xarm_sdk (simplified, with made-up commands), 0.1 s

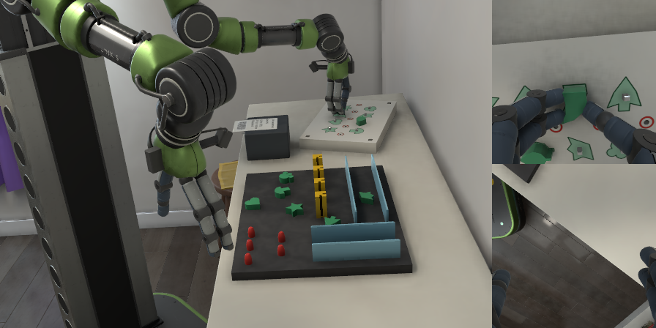R 665 -124 214, 0 0 -100, 100 0 0, 126, tips 0 -75 146, 12 74 147, -12 74 147. L 218 661 52, 1 -3 -100, -33 94 -3, 15, tips 0 16 144, 12 -17 146, -12 -15 146. Base. Camera 1334 -499 656, -73 53 -42, 63 77 -11
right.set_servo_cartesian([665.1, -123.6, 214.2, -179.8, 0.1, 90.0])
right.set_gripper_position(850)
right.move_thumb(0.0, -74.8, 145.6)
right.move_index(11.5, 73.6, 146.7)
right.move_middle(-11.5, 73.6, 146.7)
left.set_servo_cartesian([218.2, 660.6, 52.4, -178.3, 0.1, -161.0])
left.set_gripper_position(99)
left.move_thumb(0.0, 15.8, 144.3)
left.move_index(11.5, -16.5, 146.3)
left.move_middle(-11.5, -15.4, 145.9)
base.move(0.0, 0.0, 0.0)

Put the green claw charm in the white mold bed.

right.set_servo_cartesian([665.3, -123.4, 214.1, -179.8, 0.1, 90.0])
left.set_servo_cartesian([218.5, 660.8, 45.3, -178.3, 0.1, -161.0])
left.set_gripper_position(2)
left.move_thumb(0.0, -1.6, 137.1)
left.move_index(11.5, 1.2, 139.3)
left.move_middle(-11.5, -0.4, 140.0)
base.move(0.1, -0.2, 0.0)
